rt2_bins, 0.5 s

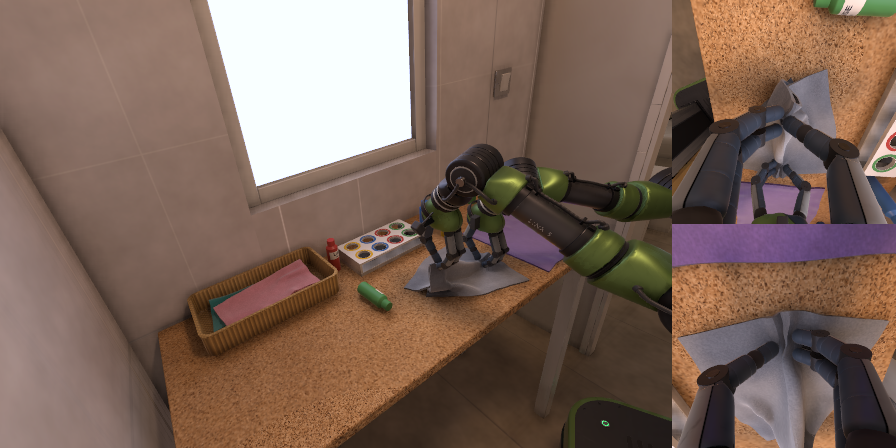R 508 -43 16, -1 1 -100, -90 44 2, 13, tips 0 -14 141, 12 17 144, -12 16 144. L 571 106 89, 0 0 -100, 90 -43 0, 0, tips 0 7 143, 12 -8 145, -12 -8 145. Base. Camera 399 708 517, 53 -72 -45, -84 -53 -13

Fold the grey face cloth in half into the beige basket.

0 130 127 127 128 128 128 229 128 125 130 128 130 129 128 130 130 128 128 128 128 128 128 255 128 128 128 128 128 128 128 128 128 128 128 128
